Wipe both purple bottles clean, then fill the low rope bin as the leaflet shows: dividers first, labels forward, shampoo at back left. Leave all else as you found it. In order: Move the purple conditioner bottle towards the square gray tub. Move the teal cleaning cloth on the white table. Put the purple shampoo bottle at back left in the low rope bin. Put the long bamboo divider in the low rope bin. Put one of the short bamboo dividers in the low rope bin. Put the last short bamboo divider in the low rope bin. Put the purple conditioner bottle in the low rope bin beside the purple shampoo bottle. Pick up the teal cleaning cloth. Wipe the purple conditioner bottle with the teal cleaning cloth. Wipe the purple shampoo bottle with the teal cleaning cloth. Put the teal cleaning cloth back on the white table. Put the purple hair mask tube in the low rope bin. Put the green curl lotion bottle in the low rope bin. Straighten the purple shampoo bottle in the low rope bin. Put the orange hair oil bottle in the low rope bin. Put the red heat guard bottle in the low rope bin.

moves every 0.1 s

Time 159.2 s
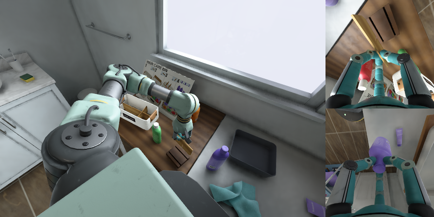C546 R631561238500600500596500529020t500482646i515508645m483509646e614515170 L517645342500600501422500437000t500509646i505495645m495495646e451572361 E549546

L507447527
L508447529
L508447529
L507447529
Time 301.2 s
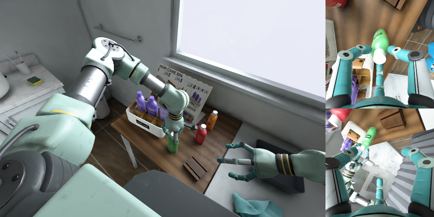C546 R558628303429562533461505408105t500440647i552530647m448530646e629582220 L508645343500600499507499400042t500529647i525486646m475485646e450548350 E530546

L499499499
hold
Lt500495500i496502500m504502500
hold
Lt500495500
Lt500495500i496502500m504502500
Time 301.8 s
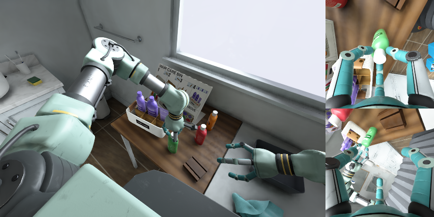C546 R558628303429562533461505408105t500440647i552530647m448530646e629582220 L508645343500600499507499400034t500524647i522488646m478487646e450548350 E530546

Lt500495500i496502500
Lt500495500m504502500
Lt500495500i496502500m504502500
Lt500501500i499501500m504502500
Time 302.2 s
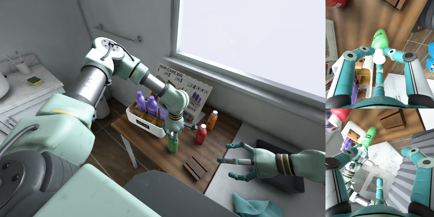C546 R558628303429562533461505408105t500440647i552530647m448530646e629582220 L508645343500600499507499400025t500519647i518489647m482489646e450548351 E530546

Lt500501500i501500500m504502500
Lt500493497i493504497m505503497
Lt500483492i481511490m517510490
Lt500479489i476514485m522513485
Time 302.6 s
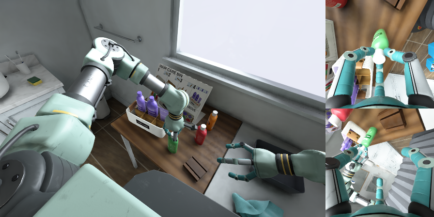C546 R558628303429562533461505408105t500440647i552530647m448530646e629582220 L508645343500600499507499400021t500518646i517490646m484491646e450548350 E530546

L499498499t500481490
L499496498501500500500t500482491m521512487
L499491498i477514486
L499483498
